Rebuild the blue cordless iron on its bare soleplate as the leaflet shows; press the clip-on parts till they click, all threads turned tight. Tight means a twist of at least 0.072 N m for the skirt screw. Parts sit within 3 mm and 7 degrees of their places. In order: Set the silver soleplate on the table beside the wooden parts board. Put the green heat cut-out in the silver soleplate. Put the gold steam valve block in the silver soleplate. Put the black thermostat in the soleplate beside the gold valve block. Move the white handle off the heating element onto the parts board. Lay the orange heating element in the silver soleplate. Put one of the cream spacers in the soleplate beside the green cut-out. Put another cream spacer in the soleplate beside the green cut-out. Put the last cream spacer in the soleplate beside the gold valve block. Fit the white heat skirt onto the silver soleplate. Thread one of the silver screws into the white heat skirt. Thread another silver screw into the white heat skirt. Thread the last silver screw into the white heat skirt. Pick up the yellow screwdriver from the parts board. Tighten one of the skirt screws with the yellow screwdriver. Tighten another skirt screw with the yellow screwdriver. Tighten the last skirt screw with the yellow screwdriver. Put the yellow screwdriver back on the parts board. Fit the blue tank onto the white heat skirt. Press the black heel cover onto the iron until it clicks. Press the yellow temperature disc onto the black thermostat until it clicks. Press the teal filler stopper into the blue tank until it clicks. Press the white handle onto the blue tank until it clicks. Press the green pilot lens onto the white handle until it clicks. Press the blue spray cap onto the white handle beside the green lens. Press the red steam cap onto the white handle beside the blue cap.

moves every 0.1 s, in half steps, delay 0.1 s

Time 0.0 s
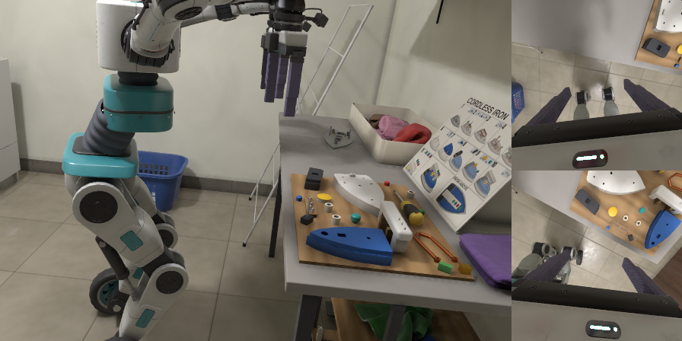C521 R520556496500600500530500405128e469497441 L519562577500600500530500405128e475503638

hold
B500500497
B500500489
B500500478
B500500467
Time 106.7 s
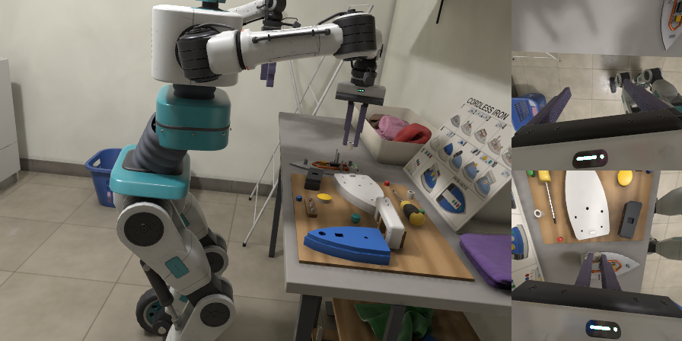C521 R579588544499600500403499522018e552511475 L516564632500600500515500401128e458523672

R539504598501508496500
R529518572501506496500
R520532542503504497500
R512524517
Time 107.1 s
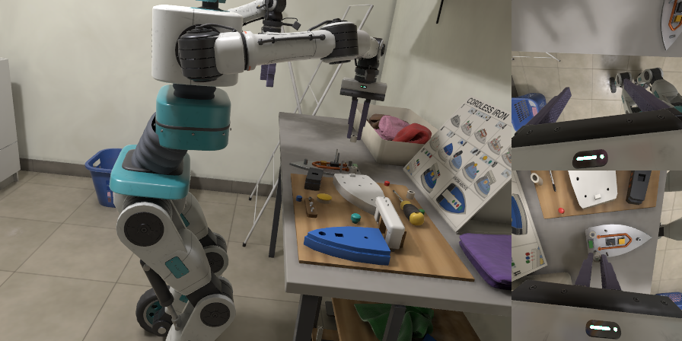C521 R585588563499600500404499527018e549516500 L516564632500600500515500401128e458523672

hold
hold
hold
R503528500
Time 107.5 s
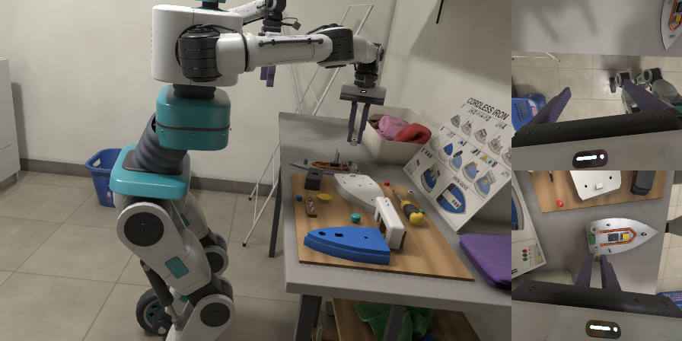C521 R587592567501600501404500529018e548519502 L516564632500600500515500401128e458523672

R503552500
R502556501
R500546500
R500534500
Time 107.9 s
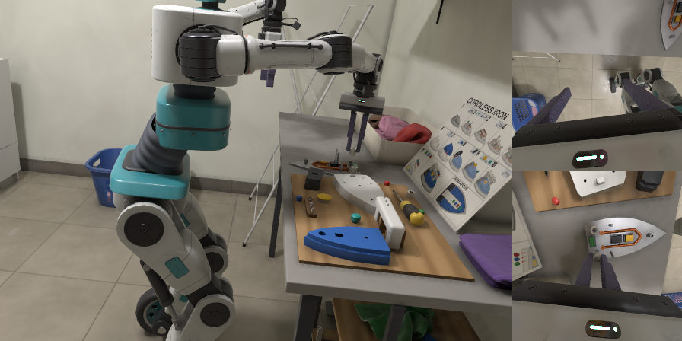C521 R587599567500600500404500529018e548523503 L516564632500600500515500401128e458523672

R500522500
R500510500
hold
hold
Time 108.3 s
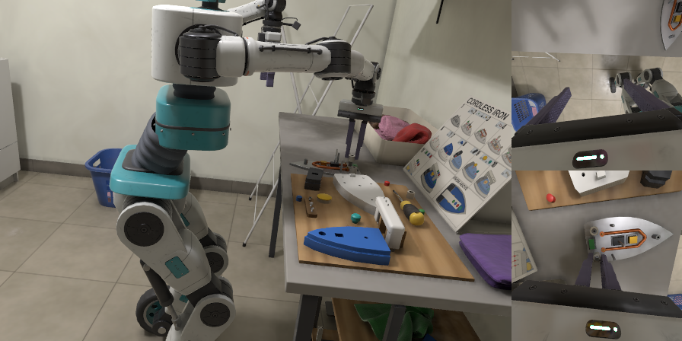C521 R587605567501600501404501529018e549526503 L516564632500600500515500401128e458523672

R500502500
R500496500
hold
R500496500500502500500
R500500500
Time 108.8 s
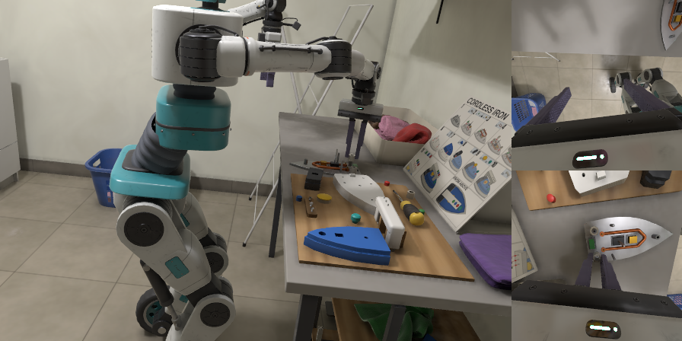C521 R587605567501600501404500529018e549526503 L516564632500600500515500401128e458523672

R500504500
R500506500
R500506500
R500506500
hold
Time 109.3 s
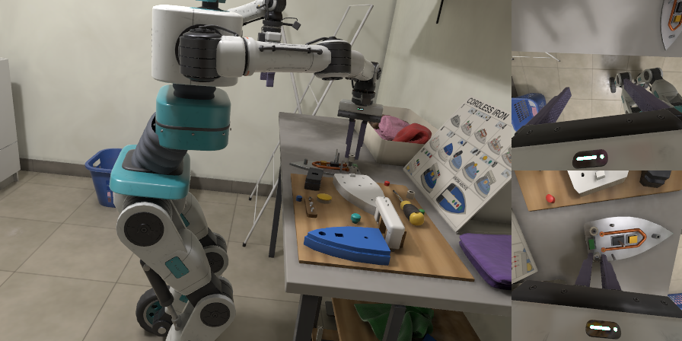C521 R587605567501600501404500529018e549526503 L516564632500600500515500401128e458523672

hold
R500502500
R500496500
hold
R500498503
hold
R499504502
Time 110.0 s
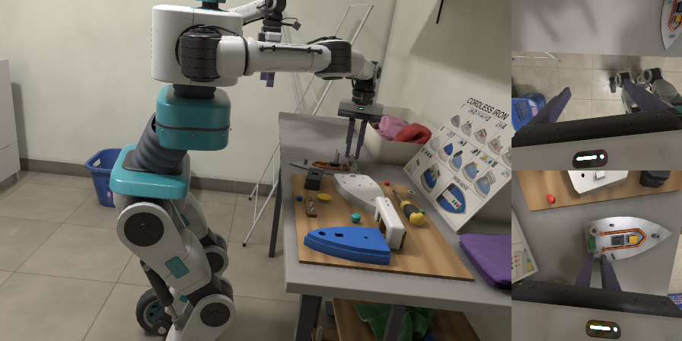C521 R588605567501600500404500529018e548526503 L516564632500600500515500401128e458523672

R500506500
R501508498
hold
hold
